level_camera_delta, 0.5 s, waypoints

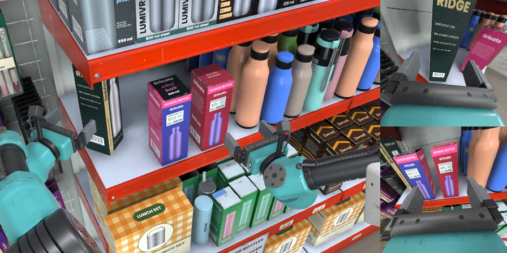R 174 720 750, -48 0 88, 88 0 48, 94. L -256 723 779, 39 1 92, 92 0 -39, 94. Camera 1952, 3 68 73, 100 -5 0

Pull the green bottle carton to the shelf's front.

R500500500 L550492608500499500500
